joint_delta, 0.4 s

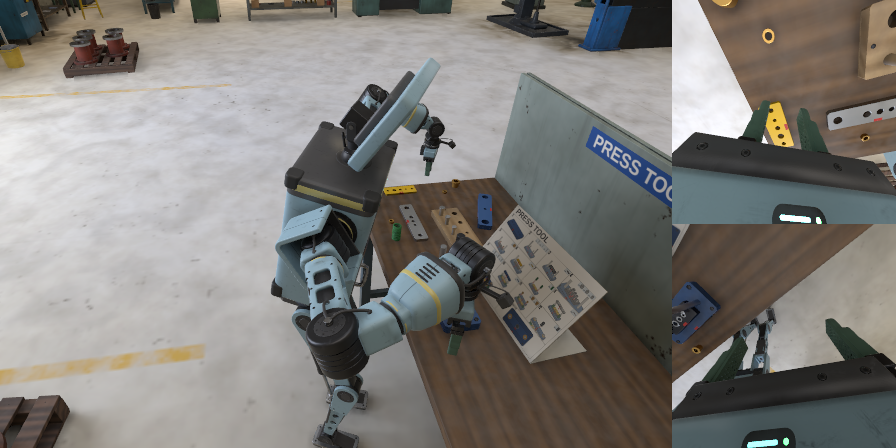R joints 131 73 -101 122 107 -100 50, 345 -350 315, 0 1 -100, 0 -100 -1, 110. L joints 48 109 -68 90 107 -63 -26, 222 696 128, 0 -1 -100, -9 -100 1, 39. Torso joints 505. Base. Camera 249 -1034 1087, -20 77 -60, 97 25 0

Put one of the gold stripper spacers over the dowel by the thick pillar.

L498316591284415422468500 B500500500
